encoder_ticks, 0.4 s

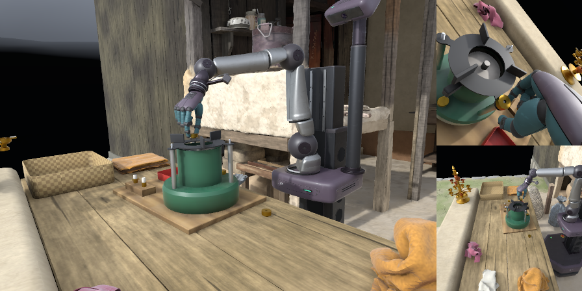R joints 48 8 27 89 24 57 -51, 519 -115 207, 0 -1 -100, 95 32 0, 15, tips 15 28 124, 14 71 126, 6 44 72, -9 41 65, -22 40 58. Torso joints 441. Base. Camera 1095 676 347, -64 -74 -19, -75 66 -4
2600,2137,2350,3064,2323,2695,1473,15,15,28,124,14,71,126,6,44,72,-9,41,65,-22,40,58,441,0,0,2048

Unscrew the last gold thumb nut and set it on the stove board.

2586,2105,2358,3096,2328,2686,1492,13,15,27,124,15,66,125,6,44,73,-9,41,65,-21,40,58,441,0,0,2048
